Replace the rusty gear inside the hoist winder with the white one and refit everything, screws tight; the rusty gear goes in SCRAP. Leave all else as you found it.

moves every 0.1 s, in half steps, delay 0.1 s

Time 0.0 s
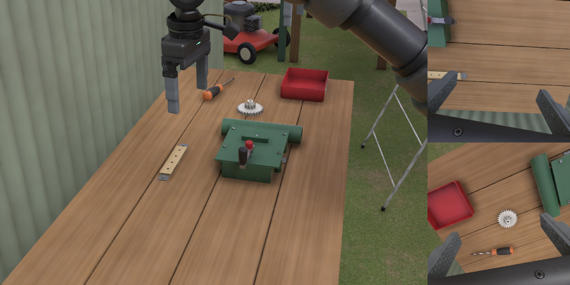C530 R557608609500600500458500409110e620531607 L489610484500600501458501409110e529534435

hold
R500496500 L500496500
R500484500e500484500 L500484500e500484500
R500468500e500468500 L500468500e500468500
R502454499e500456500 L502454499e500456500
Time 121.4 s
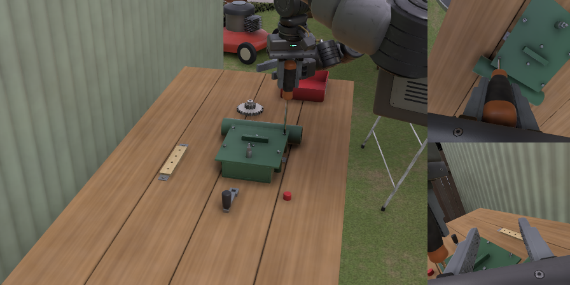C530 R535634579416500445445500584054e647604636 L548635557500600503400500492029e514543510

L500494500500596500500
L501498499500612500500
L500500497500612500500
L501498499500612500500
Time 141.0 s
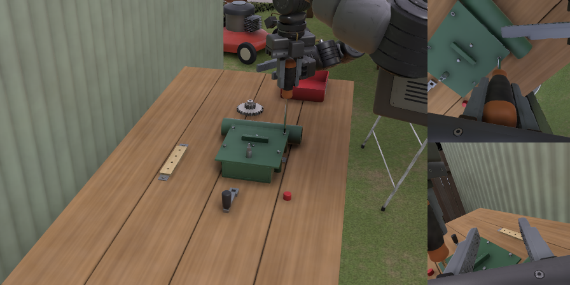C530 R535634579416500445445500584054e647604636 L548635556501600496592501539029e516543512

L501502501503384500500e489504492
L501502501501384499500e489504492
L500502503501386499500
L501502501503388500500e494502494
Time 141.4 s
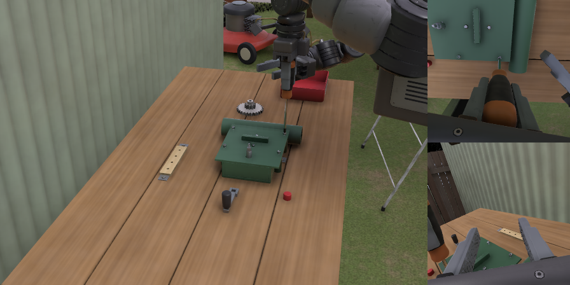C530 R535634579416500445445500584054e647604636 L548635556503600498534501594029e514543510

L500502503503386500500
L500502503503386500500e496498496
L500502503503386500500e497496497
L499502501503388500500
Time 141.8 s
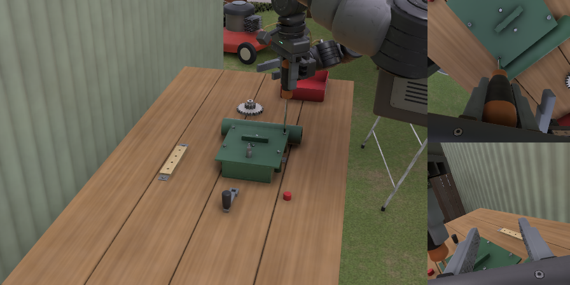C530 R535634578416500445445500584054e647604636 L548635556503600501454500589029e513544510

L499502501503394500500e497498497
L499496501501438499500
L499490501501486499500e506480497
L501478501501514501500
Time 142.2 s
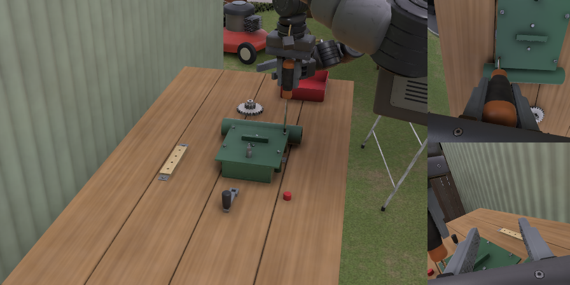C530 R535634579416500445445500584054e647604636 L548634557501600503409500542029e513543509

L499468499501524501500
L491460486500522500500
L479456470499518499500
L459462445500522500500
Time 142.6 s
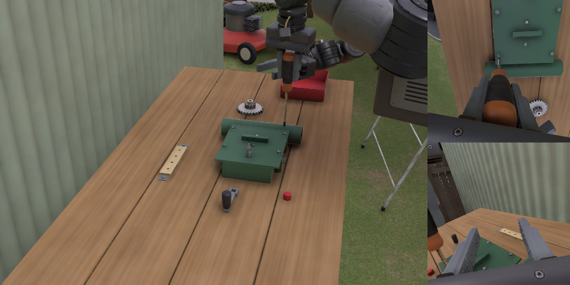C530 R535634579416500445445500584054e647605636 L547628556501600503414500551029e513537507

L441470426499530501500
L433478414499536501500
L431482410497536500500e448474410
L433486411497536500500e453476406
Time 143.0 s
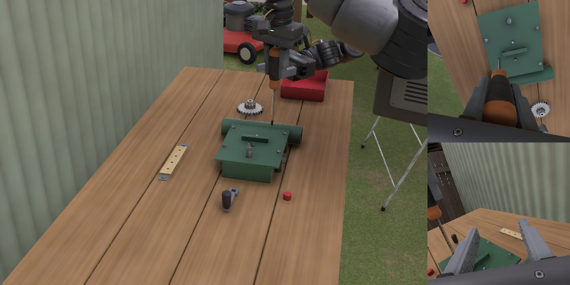C530 R535634579416500445445500584054e647605636 L536622542501600503426499568029e503531493

L433488411499536501500
L434490413499536501500
L433488411499536501500
L431488410499536501500
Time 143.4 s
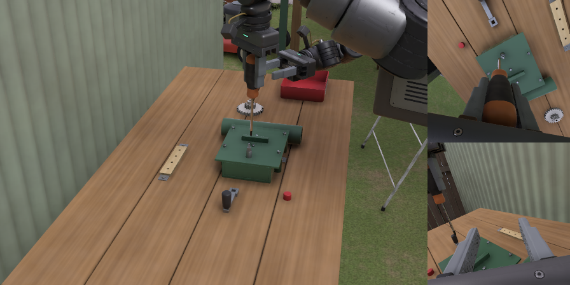C530 R535634579416500445445500584054e647604636 L524620526502600502444499583029e493527472

L433488411499536501500e481490394
L433488414499538501500e488490395
L434486413499538501500e493494395
L433488411499536501500
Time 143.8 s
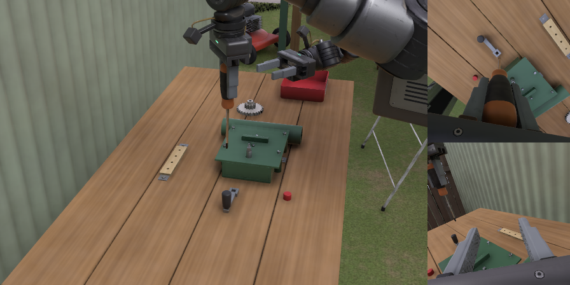C530 R535634579416500445445500584054e647604636 L507617505501600501471499596029e489526449

L433488411499536501500
L431488413499536501500e512496408
L431488413499536501500e520486414
L436488414499538501500e522494418
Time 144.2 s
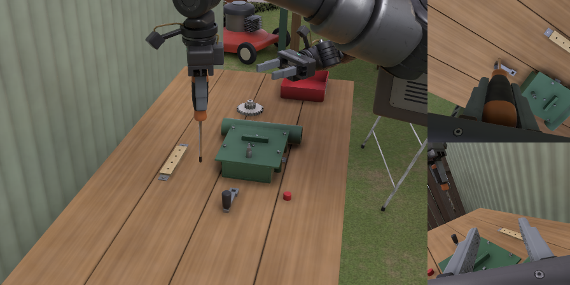C530 R535634579416500445445500584054e647604636 L493614486501600501498499600029e489526427

L439488420499536501500e518506425
L449490433499528501500e514510440
L460492449499522501500e510508459
L479496473e505504480
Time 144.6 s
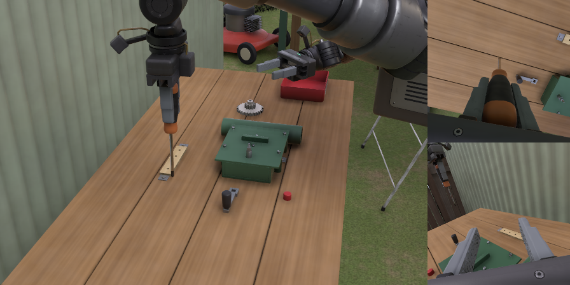C530 R535634579416500445445500584054e647604636 L480612469501600501522499598029e493527411

Le503500494
hold
hold
hold
